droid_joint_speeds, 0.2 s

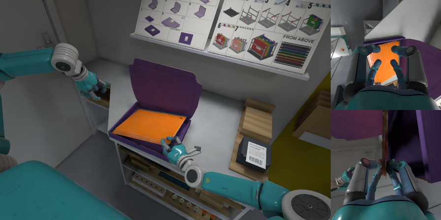R joints 104 65 -112 128 -40 -29 1, 488 -60 97, 54 81 -23, -68 25 -68, 9, tips 0 -15 122, 8 0 122, 0 8 122, -15 0 122. L joints 115 81 -75 114 99 -90 -72, 474 279 236, 41 3 -91, 60 74 30, 36, tips 0 25 123, 25 0 123, 0 -25 123, -25 0 123. Torso joints 272. Base. Camera 78 -230 678, 68 31 -67, 46 -89 6

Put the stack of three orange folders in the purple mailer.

[0.44, -0.24, -0.36, -0.16, 0.63, 0.28, -0.19, 1.00, 0.000, 0.000, 0.000, 0.000, 0.000, 0.000, 0.000, 0.000, 0.000, 0.000, 0.000, 0.000, -0.01, 0.01, 0.00, -0.01, 0.00, 0.01, -0.01, 0.72, 0.000, 0.000, 0.000, 0.000, 0.000, 0.000, 0.000, 0.000, 0.000, 0.000, 0.000, 0.000, 0.000, 0.000, 0.000, 0.00]
